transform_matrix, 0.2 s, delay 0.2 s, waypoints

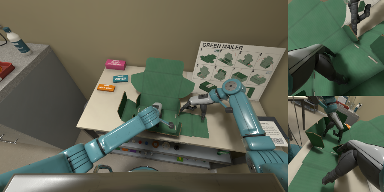R 409 -248 53, -26 9 -96, 41 91 -2, 71, tips 16 -12 123, 15 104 124, 6 44 74. L 412 -80 16, -3 -15 -99, -98 17 0, 59, tips 15 4 124, 15 -97 125, 6 -44 74. Base. Head 0 54. Camera 117 0 623, 58 0 -81, 0 -100 0
right matrix: -0.874 0.410 -0.259 0.409 0.400 0.912 0.093 -0.248 0.274 -0.022 -0.961 0.053; gripper: 0.071; thumb: 0.016 -0.012 0.123; index: 0.015 0.104 0.124; middle: 0.006 0.044 0.074
left matrix: -0.172 -0.985 -0.029 0.412 -0.974 0.175 -0.146 -0.080 0.148 0.003 -0.989 0.016; gripper: 0.059; thumb: 0.015 0.004 0.124; index: 0.015 -0.097 0.125; middle: 0.006 -0.044 0.074
base: 0.000 0.000 0.000
head: -0.001 0.950

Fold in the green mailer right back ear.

right matrix: -0.911 0.364 -0.195 0.413 0.360 0.931 0.056 -0.239 0.202 -0.019 -0.979 0.055; gripper: 0.072; thumb: 0.015 -0.012 0.123; index: 0.016 0.105 0.124
left matrix: -0.162 -0.986 -0.024 0.410 -0.977 0.164 -0.136 -0.076 0.138 0.001 -0.990 0.003; gripper: 0.044; thumb: 0.013 -0.010 0.126; index: 0.016 -0.092 0.128
